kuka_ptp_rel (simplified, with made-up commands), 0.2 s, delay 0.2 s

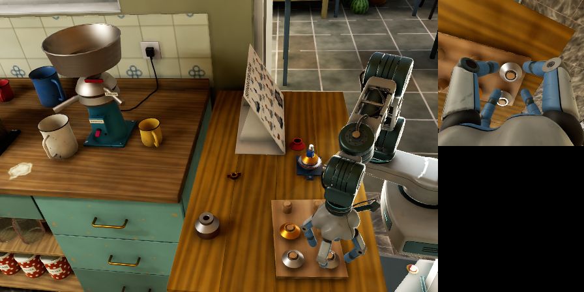R joints 20 -90 16 102 0 62 0, 346 296 932, 0 0 -100, 35 94 0, 71, tips 0 -45 157, 45 0 157, 0 45 157, -45 0 158. Torso joints 546. Base. Camera 441 922 1769, 21 -75 -63, -97 -22 -7

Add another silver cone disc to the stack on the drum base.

PTP_REL {A1 0.28, A2 -0.25, A3 1.68, A4 1.51, A5 0.04, A6 -3.20, A7 -0.08}
GRIP(70.6)
